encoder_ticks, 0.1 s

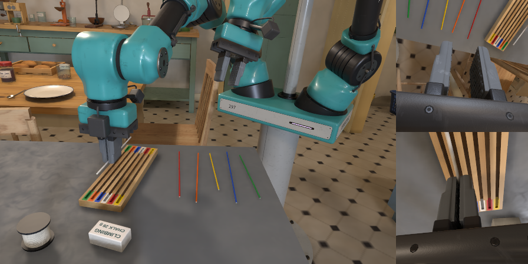R joints -16 70 48 -21 68 -3, 821 -63 62, 1 1 -100, -46 89 0, 2. L joints -26 30 121 -64 32 -50, 591 53 197, 40 2 -92, 72 -63 30, 24. Camera 1113 354 339, -74 -53 -42, -60 80 5
1868,2843,2594,1814,2826,2016,2,1747,2384,3427,1320,2412,1482,24

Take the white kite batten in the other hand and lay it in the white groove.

1865,2843,2608,1813,2814,2024,0,1746,2384,3427,1320,2412,1482,24
